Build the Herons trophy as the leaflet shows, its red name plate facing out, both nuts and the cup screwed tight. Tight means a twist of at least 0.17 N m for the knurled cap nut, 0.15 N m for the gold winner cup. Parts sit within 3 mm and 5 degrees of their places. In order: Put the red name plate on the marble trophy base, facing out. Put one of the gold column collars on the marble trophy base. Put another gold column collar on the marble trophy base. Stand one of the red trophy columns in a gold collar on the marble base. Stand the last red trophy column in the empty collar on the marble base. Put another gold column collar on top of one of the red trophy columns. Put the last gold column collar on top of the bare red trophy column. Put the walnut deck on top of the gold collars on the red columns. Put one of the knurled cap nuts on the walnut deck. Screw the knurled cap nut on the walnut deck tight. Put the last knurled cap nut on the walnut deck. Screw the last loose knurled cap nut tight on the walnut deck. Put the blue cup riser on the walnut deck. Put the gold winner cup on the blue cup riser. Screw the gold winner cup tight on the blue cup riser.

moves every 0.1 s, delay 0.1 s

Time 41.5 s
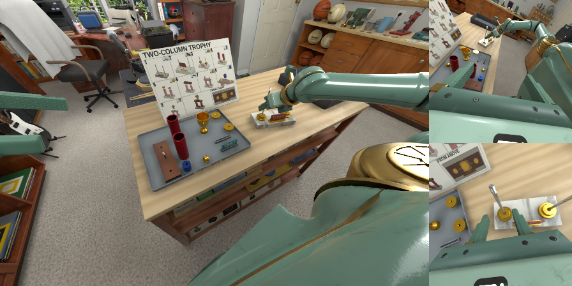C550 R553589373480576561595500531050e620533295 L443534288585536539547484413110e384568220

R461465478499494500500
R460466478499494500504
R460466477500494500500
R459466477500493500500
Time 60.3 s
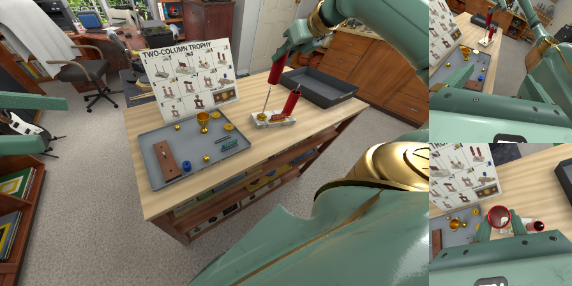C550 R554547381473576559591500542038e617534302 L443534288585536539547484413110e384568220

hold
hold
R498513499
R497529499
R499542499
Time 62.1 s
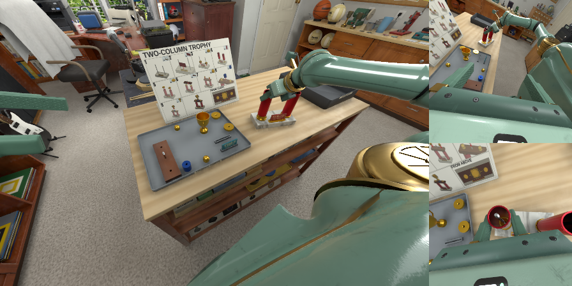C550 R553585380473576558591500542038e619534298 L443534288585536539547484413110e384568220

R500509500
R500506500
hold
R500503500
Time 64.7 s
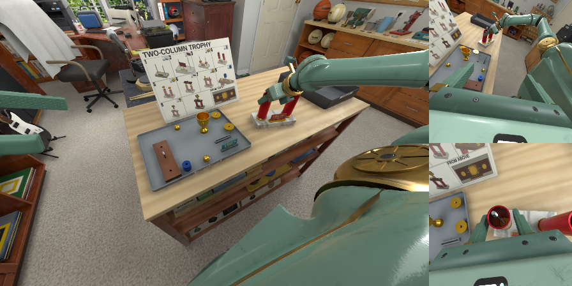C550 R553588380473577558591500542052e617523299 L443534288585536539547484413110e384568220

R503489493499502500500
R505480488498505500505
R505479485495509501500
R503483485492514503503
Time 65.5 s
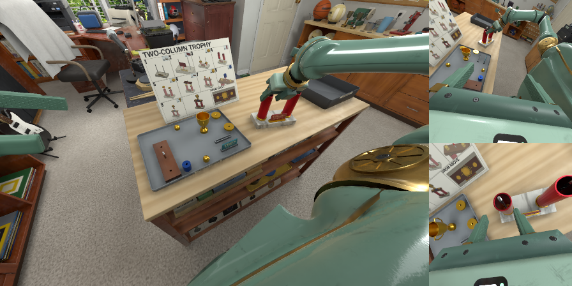C550 R552581371486585552599508513055e616518298 L443534288585536539547484413110e384568220

R480513485490516503500
R480513486491516502500
R481514488491517502500
R481514491491517502503
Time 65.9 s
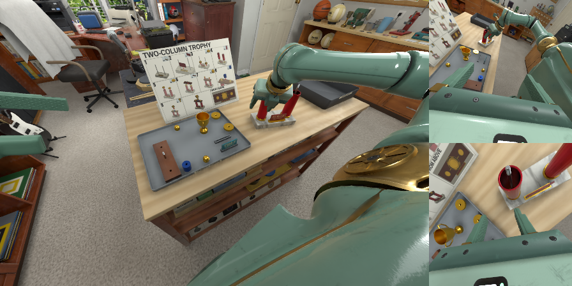C550 R543587365494591541598512487058e612533309 L443535288585536539547484413110e384568220

R480514494491517502500
R479513496491516502500
R478512498491516502500
R477512501491516502503
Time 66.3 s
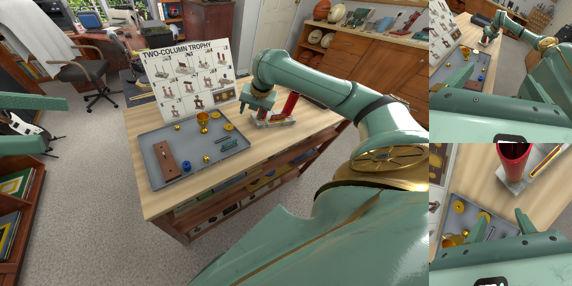C550 R534593362500596529591512461061e601556318 L443534288585536539547484413110e384568220

R477512504491516503500
R478512505491517503500
R478512506491517502500
R478511506492516502500
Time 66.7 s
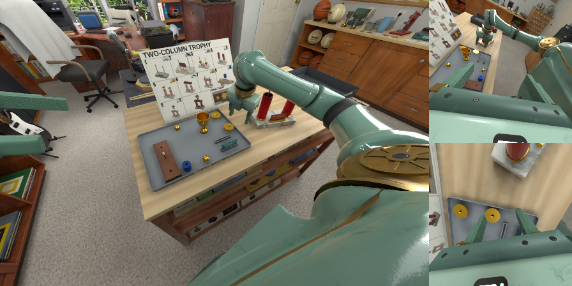C550 R523598364502599515577508437064e587563326 L443534288585536539547484413110e384568220

R479513505492516503500
R483514504492515503505
R491515502494511502500
R497514500497507501500
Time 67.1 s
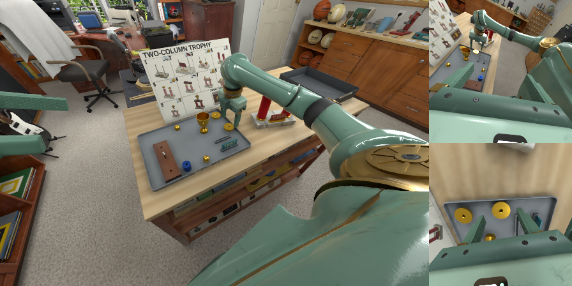C550 R515604366501600502561501421069e576565330 L443534288585536539547484413110e384568220

R500508499499503501497
hold
hold
hold
hold
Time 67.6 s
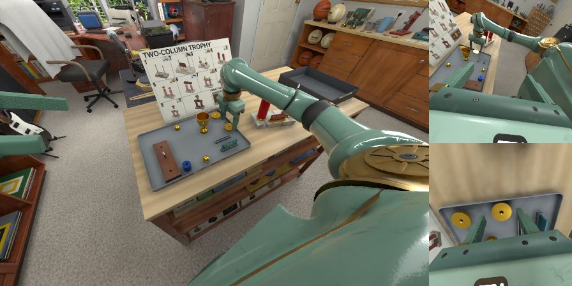C550 R515608366500600500557500418066e576567329 L443534288585536539547484413110e384568220

hold
R501506499
R502513499
R502514499
R501511499
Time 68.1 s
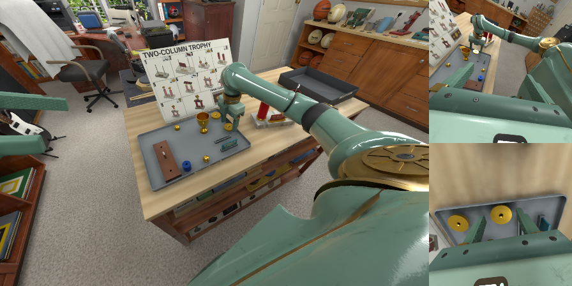C550 R515611366500600500557500418066e576569329 L443534288585536539547484413110e384568220

R501506499
hold
hold
R500500499500500500460
R500500499500500500460
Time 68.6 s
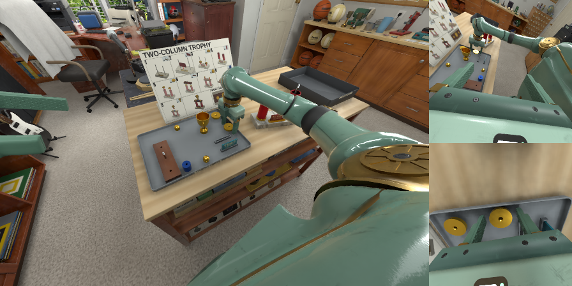C550 R515614366500600500557500418066e576570328 L443534288585536539547484413110e384568220

R500499500500500500460
R500499500500500500490
R500499499500500500490
R500500499500500500490
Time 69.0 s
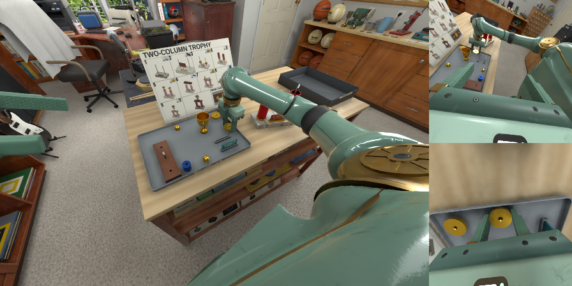C550 R515614366500600500557500418045e576570328 L443534288585536539547484413110e384568220

hold
hold
R501499500
hold
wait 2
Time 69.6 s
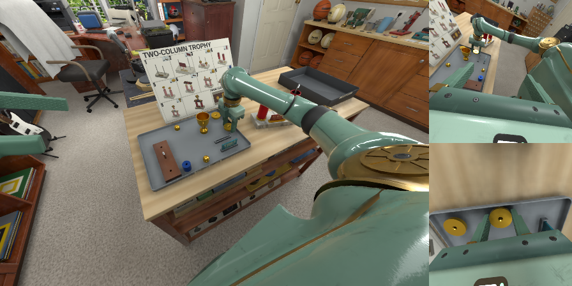C550 R516614366500600500557500418045e576570328 L443534288585536539547484413110e384568220

R503486499
R508471498
R519462496
R528459495
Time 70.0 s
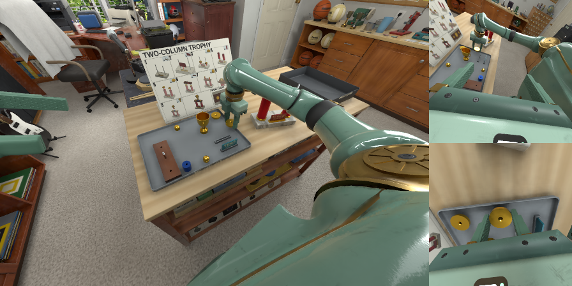C550 R518605365500600500557500418045e578566329 L443534288585536539547484413110e384568220

R533458494
R534458494
R534457495
R534458495
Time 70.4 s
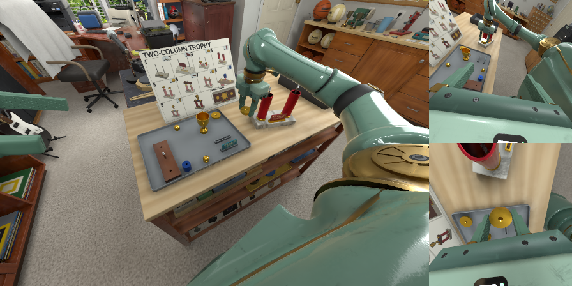C550 R532587363500600500557500418045e590554327 L443534288585536539547484413110e384568220

R537460499
R540465504500500500500
R543471511
R545476517
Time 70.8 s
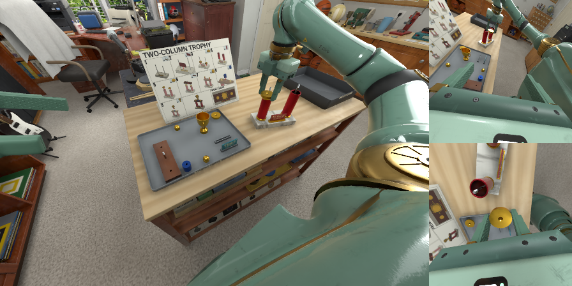C550 R549571364500600500557500418045e600543321 L443534288585536539547484413110e384568220

R545484523
R545489527e505491497
R545491528e501490500
R542493526e499493501
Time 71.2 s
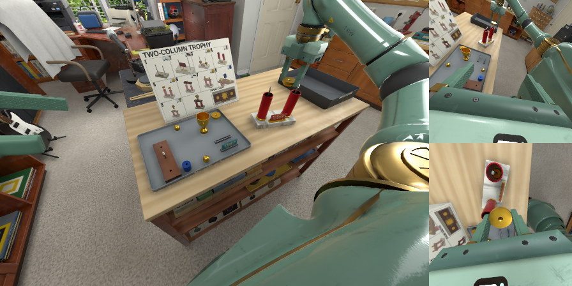C550 R569564375500600499557500418045e603538318 L443534288585536539547484413110e384568219

R527504516
R512514507
R503511502
R500503500
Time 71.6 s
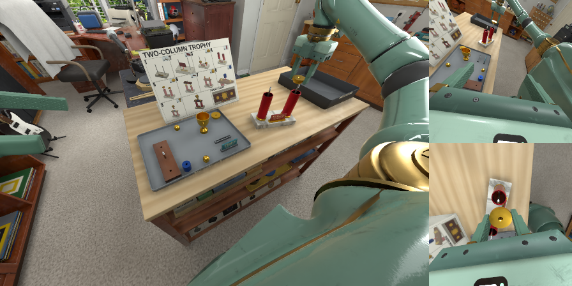C550 R579566381500600500557500418045e603538318 L443534288585536539547484413110e384568220

R500500500
hold
hold
hold
R509500504
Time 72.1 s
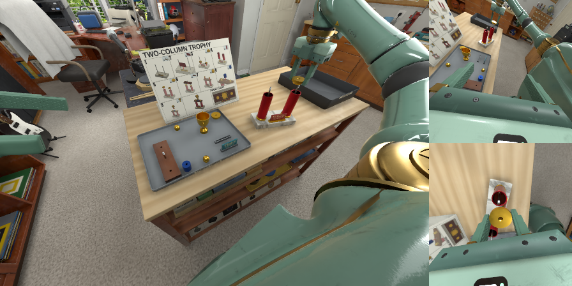C550 R579567381500600500557500418045e604538318 L443534288585536539547484413110e384568220

R517501509
R513504508
R505507503
R501508500
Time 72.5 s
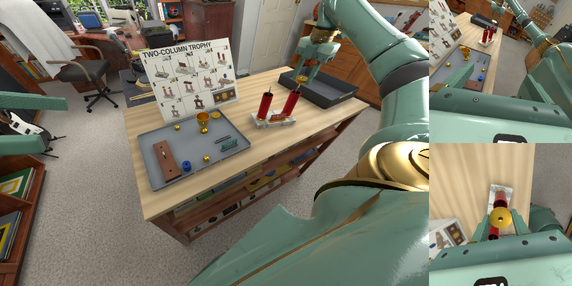C550 R583568384500600500557500418045e603538319 L443534288585536539547484413110e384568220

R501508500
R501505500
hold
hold
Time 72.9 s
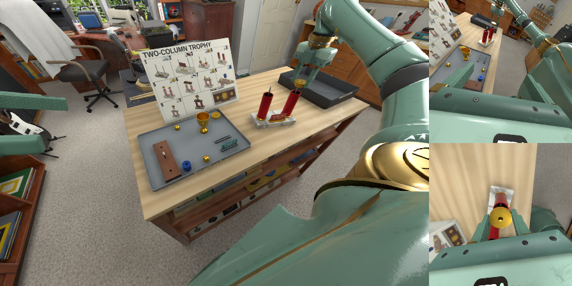C550 R584571384500600500557500418045e604539318 L443534288585536539547484413110e384568220

R500510499
R500520499
R500521500
R500516500
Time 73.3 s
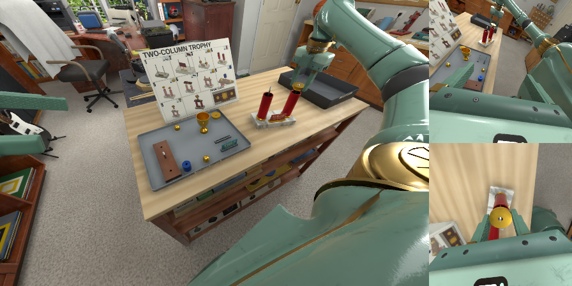C550 R584576384501600500557499418045e605539317 L443534288585536539547484413110e384568220

R501508499
hold
hold
R500501500500500500514
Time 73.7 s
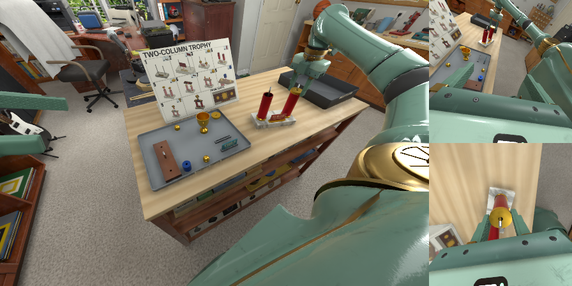C549 R584580384500600500557500418045e606540317 L443534288585536539547484413110e384568220

hold
hold
hold
hold
hold
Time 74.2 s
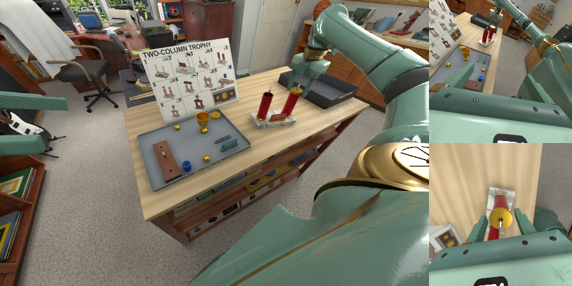C550 R584580384500600500557500418059e605540316 L443534288585536539547484413110e384568220

R500484500
R497470498500501500500
R483470494500502500500
R466478490500502500500
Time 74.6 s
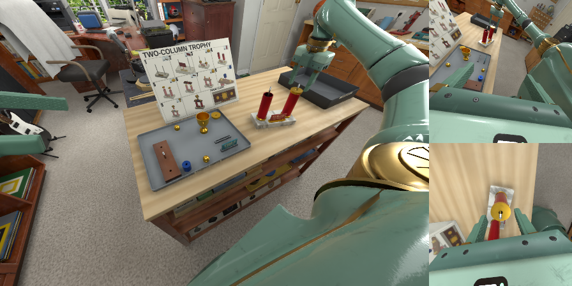C550 R582572384500600500556500417059e604539317 L443534288585536539547484413110e384568220

R454488487499503500500
R448496486499503500500
R447501486499502500500
R446504487500503501503
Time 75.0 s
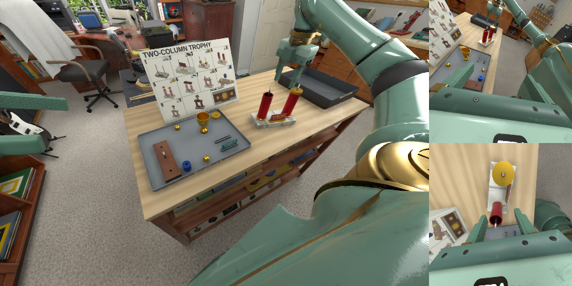C550 R562568378501600500553500415059e600539321 L443534288585536539547484413110e384568220

R446510492500503501500
R447516497499503500496
R450524503499503500500
R454529507500502501500
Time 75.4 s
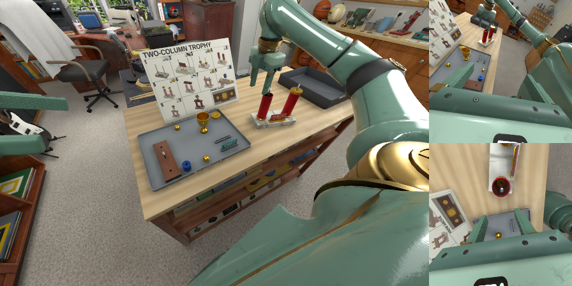C550 R538573376501600500549500413058e590540328 L443534288585536539547484413110e384568220

R457531510500502501500
R458533513500503501500
R458535514501503500500
R458535514501502500500
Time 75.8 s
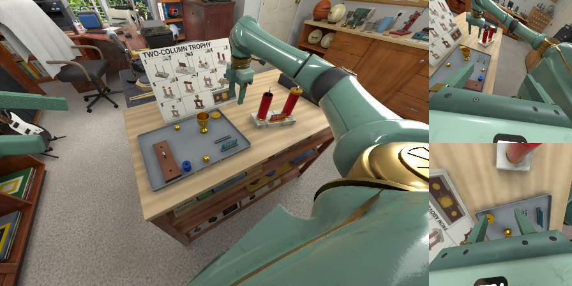C550 R519588381500600499545499411058e575547334 L443534288585536539547484413110e384568220

R459534513501502501500
R463534512501503501500
R477530508
R490524504
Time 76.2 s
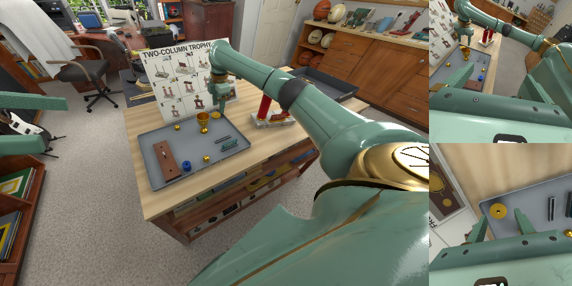C550 R502603386500600499542499409058e556555337 L443534288585536539547484413110e384568220

R499514501
hold
R501500500
hold
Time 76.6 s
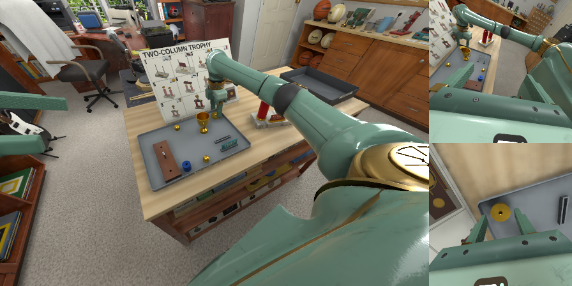C550 R501608387500600500542500409058e553558337 L443534288585536539547484413110e384568220

hold
R501506500
R501512500
R500514500
R500511500
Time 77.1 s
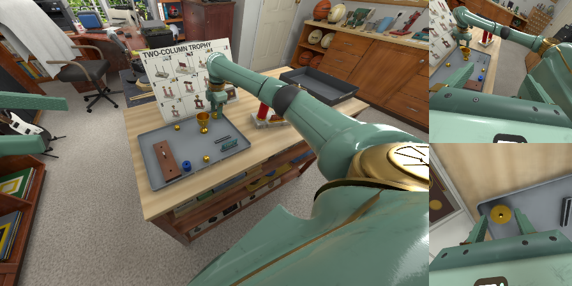C550 R501611387500600500542500409058e553559336 L443534288585536539547484413110e384568220

R501506499
hold
hold
R500499500500500500460
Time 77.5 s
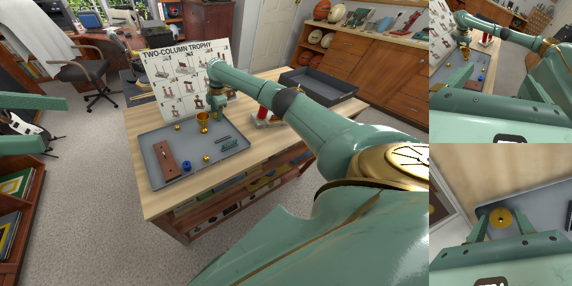C550 R501614387500600500542500409058e553561336 L443534288585536539547484413110e384568220

R500499500500500500460
R500499499500500500460
R500499499500500500490
R500500500500500500490
R500500500500500500490
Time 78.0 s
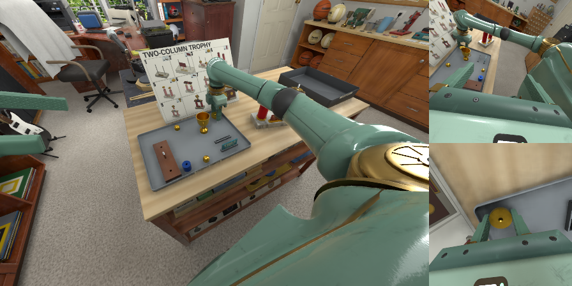C550 R501614387500600500542500409045e553561336 L443534288585536539547484413110e384568220

hold
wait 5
R503487499
R507474498500501500500
R519467496500503500500
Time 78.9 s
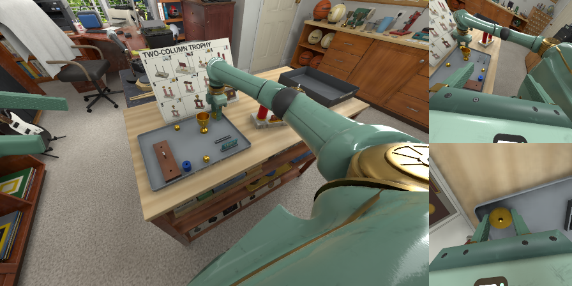C550 R502612387500600500542500409045e554560336 L443534288585536539547484413110e384568219

R530466494500503500500
R535466493499503500500
R536465493499504500500
R535465493499504500500
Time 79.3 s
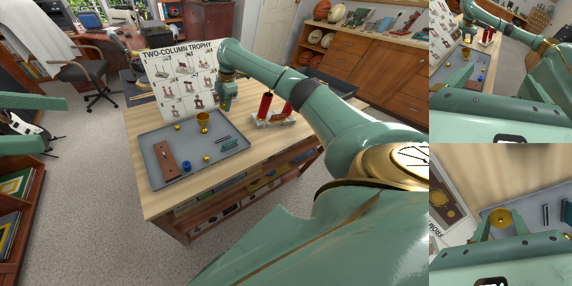C550 R513597385500600501538501408045e566554336 L443534288585536539547484413110e384568220

R536465492499503499500
R536466492499503499500
R535466493499504500500
R536465493499504500500
